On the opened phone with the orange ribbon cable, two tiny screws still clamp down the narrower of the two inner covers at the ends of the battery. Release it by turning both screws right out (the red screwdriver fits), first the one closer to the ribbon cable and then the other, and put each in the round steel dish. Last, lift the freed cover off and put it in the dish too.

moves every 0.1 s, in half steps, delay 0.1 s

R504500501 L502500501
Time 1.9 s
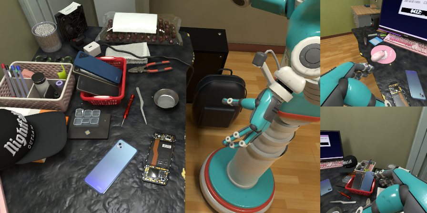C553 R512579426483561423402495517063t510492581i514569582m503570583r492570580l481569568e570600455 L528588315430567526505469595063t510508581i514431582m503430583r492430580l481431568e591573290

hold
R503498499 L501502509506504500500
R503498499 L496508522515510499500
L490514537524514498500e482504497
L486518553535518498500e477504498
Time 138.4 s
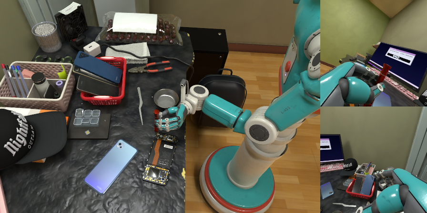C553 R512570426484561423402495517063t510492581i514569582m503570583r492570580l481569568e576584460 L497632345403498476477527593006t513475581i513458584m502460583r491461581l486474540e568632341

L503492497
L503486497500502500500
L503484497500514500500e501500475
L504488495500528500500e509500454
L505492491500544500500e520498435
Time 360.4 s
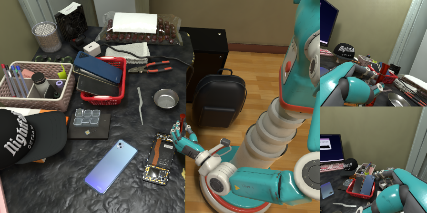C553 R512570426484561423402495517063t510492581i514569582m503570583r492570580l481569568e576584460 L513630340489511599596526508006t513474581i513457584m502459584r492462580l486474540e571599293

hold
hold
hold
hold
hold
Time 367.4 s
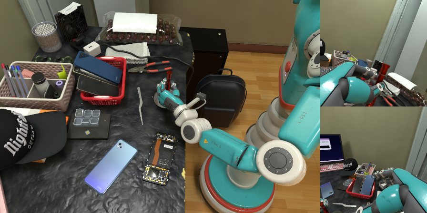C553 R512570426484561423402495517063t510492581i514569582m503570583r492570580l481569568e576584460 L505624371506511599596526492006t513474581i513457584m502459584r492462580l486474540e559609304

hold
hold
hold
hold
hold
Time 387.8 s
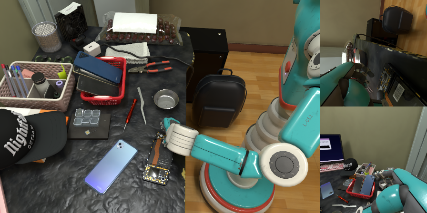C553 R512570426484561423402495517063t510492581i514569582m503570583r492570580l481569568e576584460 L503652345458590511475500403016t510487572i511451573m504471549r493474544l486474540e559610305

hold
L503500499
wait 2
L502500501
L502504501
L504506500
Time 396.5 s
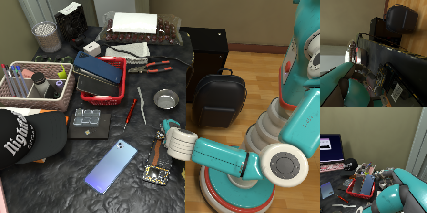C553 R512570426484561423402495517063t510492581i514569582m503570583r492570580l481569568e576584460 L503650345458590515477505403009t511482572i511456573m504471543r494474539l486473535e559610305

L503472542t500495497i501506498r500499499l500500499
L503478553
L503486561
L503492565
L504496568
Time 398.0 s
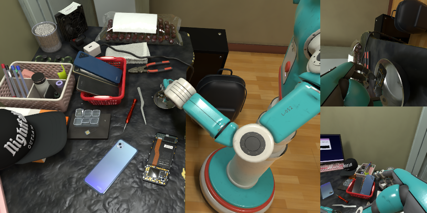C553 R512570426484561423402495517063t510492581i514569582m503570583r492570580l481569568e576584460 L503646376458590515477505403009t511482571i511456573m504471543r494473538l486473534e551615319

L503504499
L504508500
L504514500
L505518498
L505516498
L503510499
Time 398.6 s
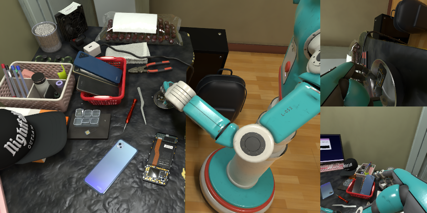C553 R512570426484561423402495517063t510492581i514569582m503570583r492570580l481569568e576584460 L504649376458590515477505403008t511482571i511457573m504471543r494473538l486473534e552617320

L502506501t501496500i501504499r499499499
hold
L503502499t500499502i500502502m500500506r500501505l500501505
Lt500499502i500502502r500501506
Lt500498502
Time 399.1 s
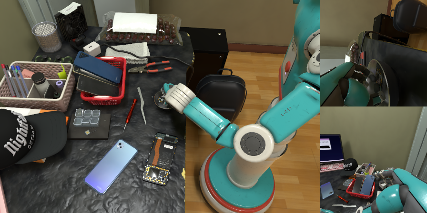C553 R512570426483561423402495517063t510492581i514569582m503570583r492570580l481569568e576584460 L504651376458590515477505403000t511476571i512464571m504471547r493474541l486474538e552617320

Lt500497501i500503501
Lt500497501
Lt500497501i500503501
Lt500497501
L503500499t500514500i498484501
L501496498t500529499i497468499
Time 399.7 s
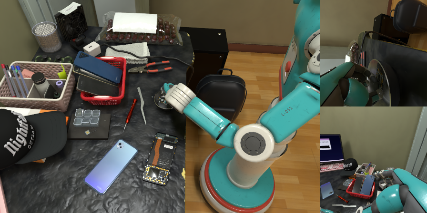C553 R512570426484561423402495517063t510492581i514569582m503570583r492570580l481569568e576584460 L504650376458590515477505403000t510473572i512466572m504471549r493473544l486474539e552617320

L501488498t501539501i497454501
L503476497t501533503i500461499
L506466489t500517504i501482502
L508460479i502497502
L511452470t502497502i500510505
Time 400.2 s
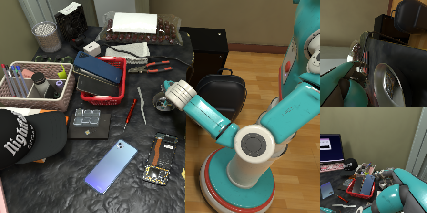C553 R512570426484561423402495517063t510492581i514569582m503570583r492570580l481569568e576584460 L504644374458590515477505403058t510513578i510420576m504471549r493473544l486474539e552614317

L513446460t501495502i500510505
L514444456t500495502
L514446458
L511456466t499499500
L509470476i500501500
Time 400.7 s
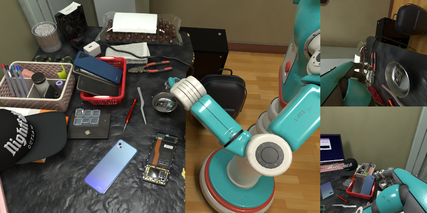C553 R512570426484561423402495517063t510492581i514569582m503570583r492570580l481569568e576584460 L507630364458590515477505403047t510508580i510430580m504471549r493473544l486474539e554607307

L508484486
hold
L503498499
hold
hold
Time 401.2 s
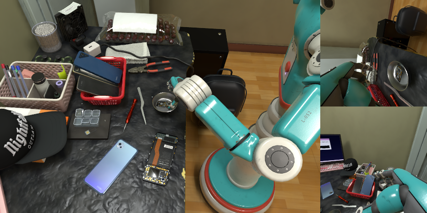C553 R512570426484561423402495517063t510492581i514569582m503570583r492570580l481569568e576584460 L508628362458590515477505403047t510508579i510431580m504471549r493473544l486474539e554606306

hold
hold
hold
hold
hold
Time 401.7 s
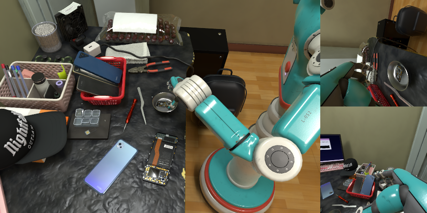C553 R512570426484561423402495517063t510492581i514569582m503570583r492570580l481569568e576584460 L508629362458590515477505403047t510508579i510431580m504471549r493473544l486474539e554606306

done
